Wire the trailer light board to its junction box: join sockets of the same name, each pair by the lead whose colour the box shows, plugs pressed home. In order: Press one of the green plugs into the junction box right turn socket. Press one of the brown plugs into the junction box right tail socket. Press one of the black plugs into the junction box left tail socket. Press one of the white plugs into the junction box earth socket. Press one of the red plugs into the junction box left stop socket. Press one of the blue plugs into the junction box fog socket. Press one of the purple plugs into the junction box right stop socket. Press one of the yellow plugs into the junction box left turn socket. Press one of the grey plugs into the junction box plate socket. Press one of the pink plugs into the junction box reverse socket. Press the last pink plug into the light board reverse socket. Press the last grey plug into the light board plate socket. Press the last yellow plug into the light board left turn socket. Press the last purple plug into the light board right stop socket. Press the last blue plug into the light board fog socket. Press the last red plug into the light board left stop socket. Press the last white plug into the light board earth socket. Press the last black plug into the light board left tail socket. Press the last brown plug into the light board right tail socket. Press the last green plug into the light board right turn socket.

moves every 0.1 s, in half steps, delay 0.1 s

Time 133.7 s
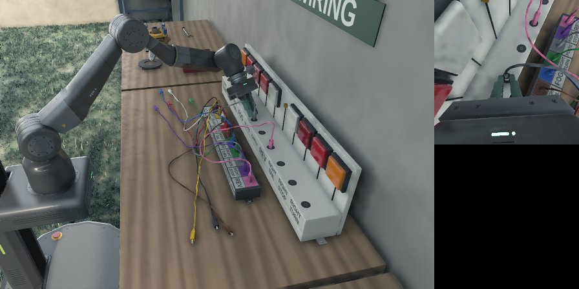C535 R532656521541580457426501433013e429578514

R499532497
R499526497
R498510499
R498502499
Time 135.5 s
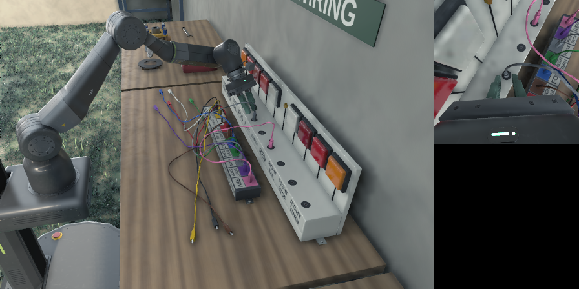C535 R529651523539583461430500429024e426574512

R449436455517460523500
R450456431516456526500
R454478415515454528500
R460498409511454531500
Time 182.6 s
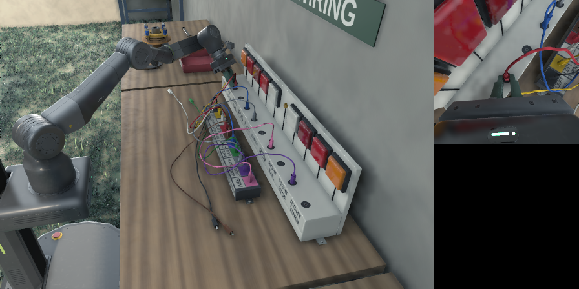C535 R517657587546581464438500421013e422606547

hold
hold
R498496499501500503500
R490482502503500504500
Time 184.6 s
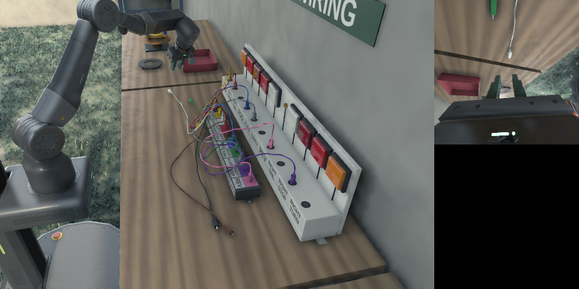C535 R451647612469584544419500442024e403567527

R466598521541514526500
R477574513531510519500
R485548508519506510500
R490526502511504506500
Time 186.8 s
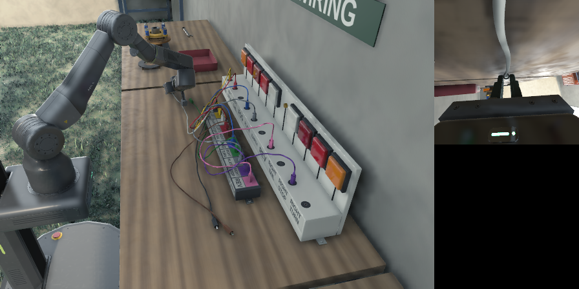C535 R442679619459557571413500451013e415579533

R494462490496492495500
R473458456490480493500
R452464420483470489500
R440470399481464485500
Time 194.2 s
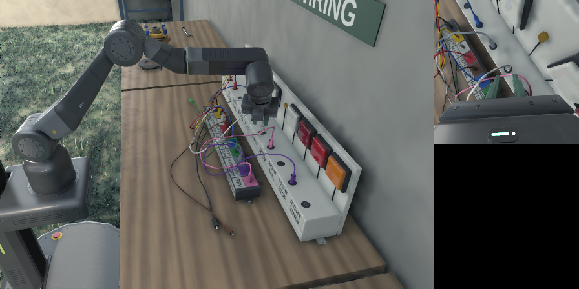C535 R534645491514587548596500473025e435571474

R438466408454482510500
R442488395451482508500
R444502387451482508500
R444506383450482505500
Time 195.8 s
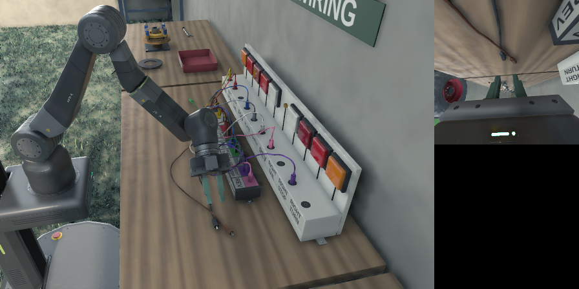C535 R496666415519562424597500524025e425562467

R496512495495498497500
hold
R497500501
hold
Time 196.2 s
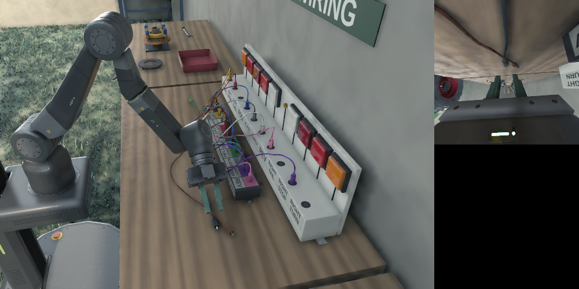C535 R495670413522557421596500527025e428564466

hold
hold
R499506497
R499518493
R500528491
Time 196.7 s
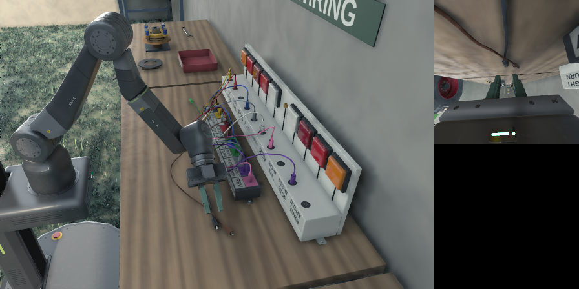C535 R495671413522557421596500527025e428565465

R500530491
R500526496
R498520499500500500475
R497510501
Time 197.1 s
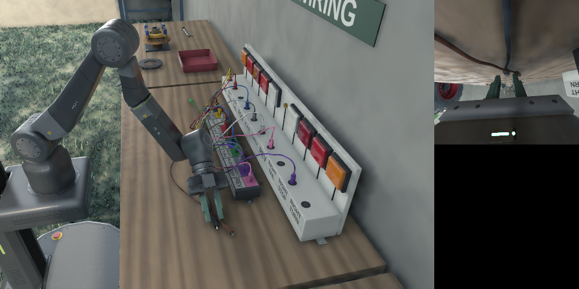C535 R496677411522557421596500527025e432569464

hold
hold
hold
hold
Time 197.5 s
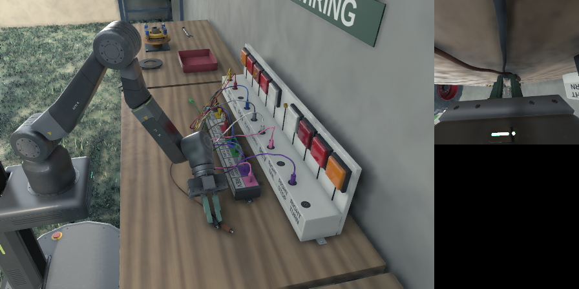C535 R496679412522557421596500527014e433570463

R497498501
R496482503502504501500
R489464508504508502500
R460460533511520501500
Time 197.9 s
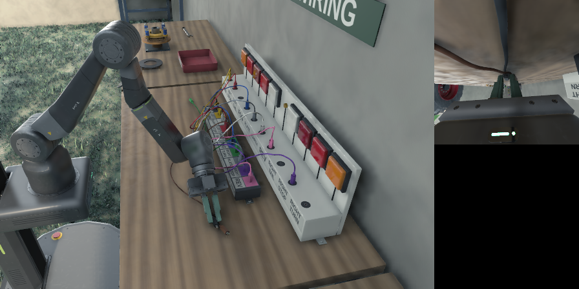C535 R495677412521558421597500526013e432569464

R429466562519532503500
R408474580523538503500
R401482586524540501500
R401484586522540500500
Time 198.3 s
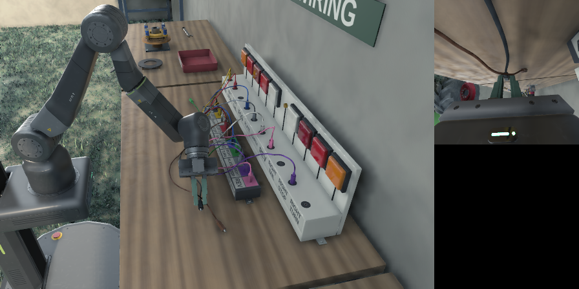C535 R482670423505567426600499506013e423560472

R401484586523540499500
R400484587524542497500
R402482588525542495500
R409484595523542494500
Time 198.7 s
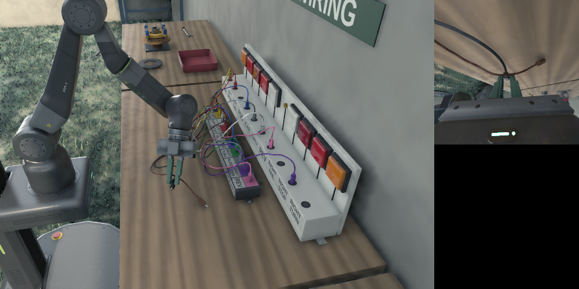C535 R461667441486579440597499476013e409552479

R417486601523542492500
R433486610523542490500
R446486616522542489500
R460488623521542486500
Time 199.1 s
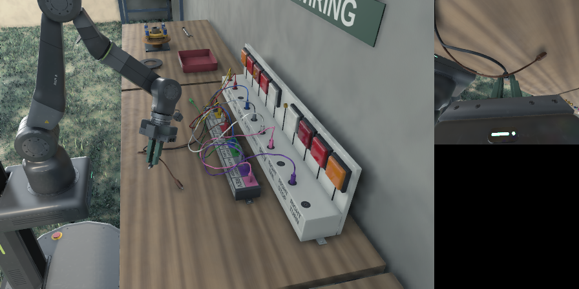C535 R444664463477589461585499448013e394545482

R470490626519540485500
R477490626517540484500
R479490627516540483500
R480490628516540482500
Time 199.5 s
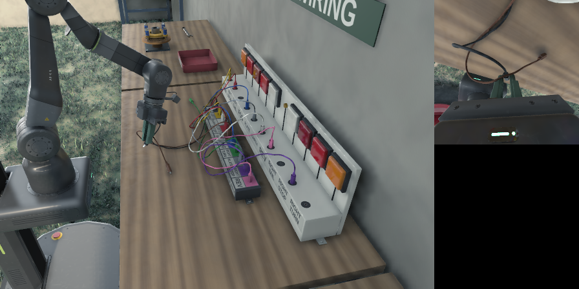C535 R437662490478596480566499425013e384542485

R484488625515540481500
R499482622514542478500
R519474618511544474500
R546464606510546473500
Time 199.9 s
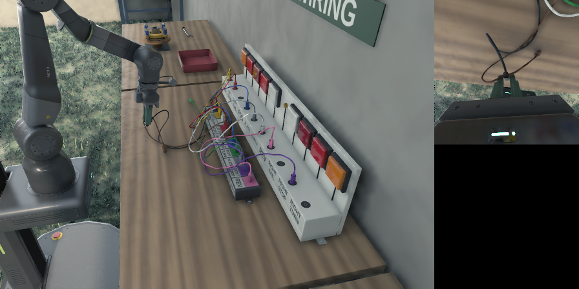C535 R434659518489599495540499409013e377541488

R572454587507546474500
R592448566506544476500
R602448551504540475500
R607448545500538475500
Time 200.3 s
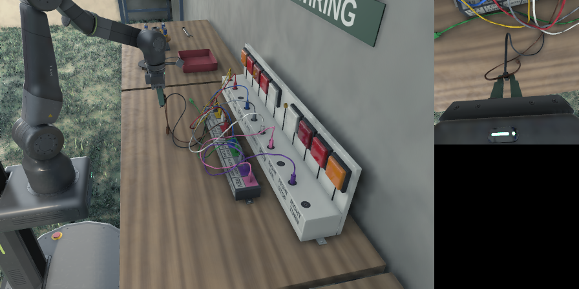C535 R448650537507600500507499400013e379542493

R609450542498538474500
R612458536497538476500
R615464531496538478500
R619472527494538477500
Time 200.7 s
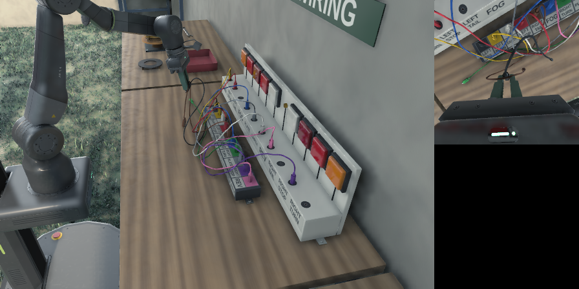C535 R469640546523597495482499402013e388547502

R618478524492538477500
R618482524489536478500
R616486525489536478500
R606510531488536480500
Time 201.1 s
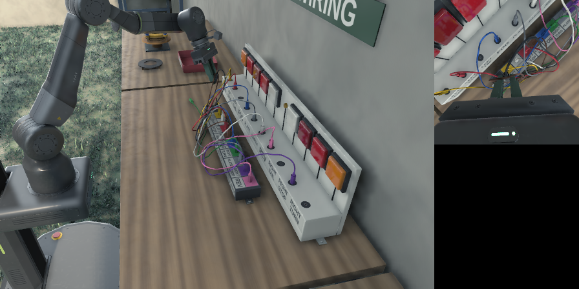C535 R499634553535591479451499413013e404559515

R592538540487534482500
R571564546488528485500
R546576545490522488500
R522566527495512493500
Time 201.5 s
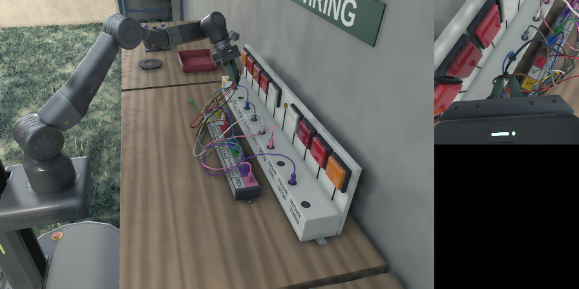C535 R519642562539584461430499429013e421585532

R507548508
R499522497
R499510497500500500500
hold
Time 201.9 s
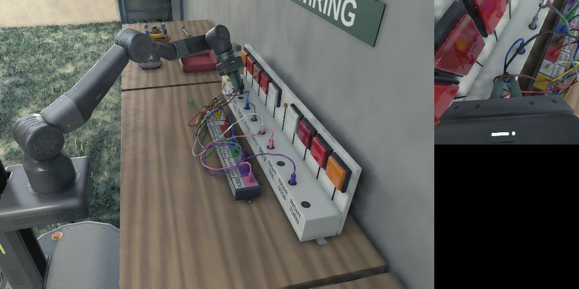C535 R522653565539581457426500433013e425595537

hold
hold
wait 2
R497498496
R498498495
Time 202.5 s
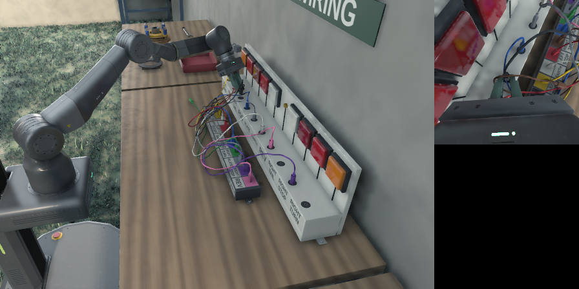C535 R522653565539581457426500433013e425596537

hold
hold
hold
R504500505497500496500
R510502512493500492500
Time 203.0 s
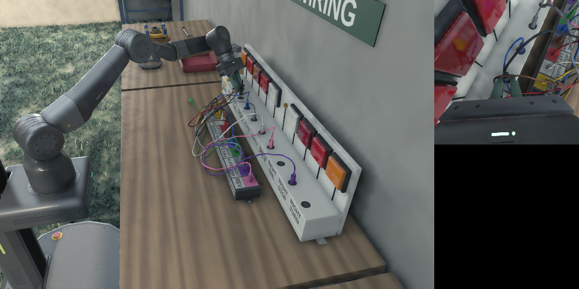C535 R522653565539581457426500433013e425596537

R512506515489500490500
R512504515489500490500
R503502504493500492500
R492498489496500495500
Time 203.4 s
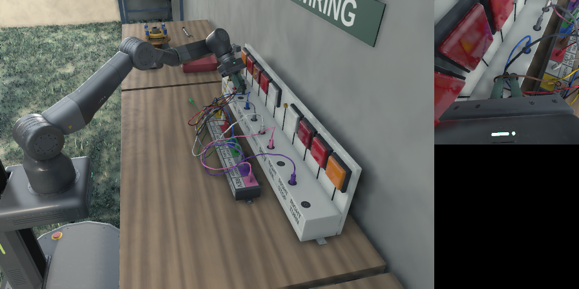C535 R525655569544575451426500433013e427604541

R486494479
R485496481
R490496485
hold
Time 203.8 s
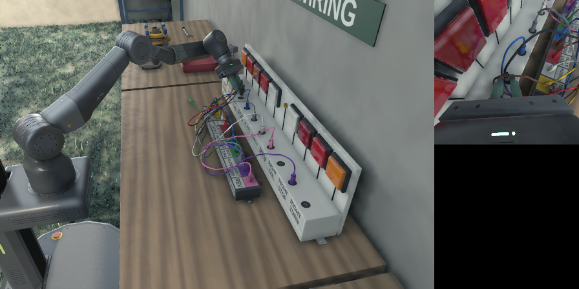C535 R523654565545574450426500433013e425598540

hold
hold
R496504498
R496510498
R498514499
